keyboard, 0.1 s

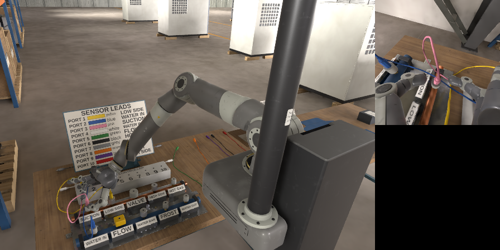R -398 807 847, -60 63 -50, -68 -6 73, 46, tips 0 -35 158, 30 126 156, 0 34 160, -30 124 158. Base. Camera 898, 1 45 89, 100 -3 0

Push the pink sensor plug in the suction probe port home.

> d3 r4 w3 x1
